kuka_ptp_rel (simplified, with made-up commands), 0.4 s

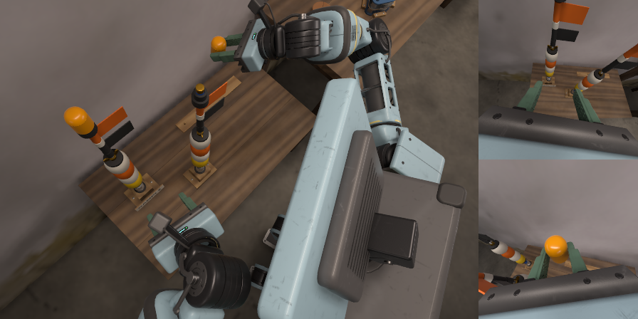R joints 134 62 -69 118 69 -79 -132, 573 -282 1129, 81 11 -58, 14 -99 1, 35. L joints 127 35 -52 123 77 -100 -124, 482 100 1126, 63 -31 -71, -44 -90 0, 60. Torso joints 332. Base. Camera 390 144 1698, 3 -33 -94, -89 -44 13

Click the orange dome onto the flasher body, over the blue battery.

R: PTP_REL {A1 9.15, A2 -10.54, A3 1.73, A4 -9.51, A5 9.13, A6 -3.13, A7 -5.97}
R: GRIP(0.0)
L: PTP_REL {A1 0.62, A2 -0.23, A3 0.22, A4 -0.40, A5 0.34, A6 -0.31, A7 -0.09}
SET_torso({t1 -3.8})
